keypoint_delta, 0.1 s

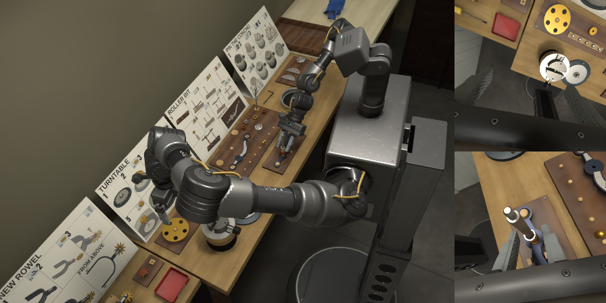R 87 1333 1169, -42 77 -49, -76 0 65, 34. L -283 1031 700, 0 100 0, 36 0 93, 110. Base. Camera 2261, -9 75 66, 99 12 0

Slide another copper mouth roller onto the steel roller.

R513489530495500503498500505 L500500500
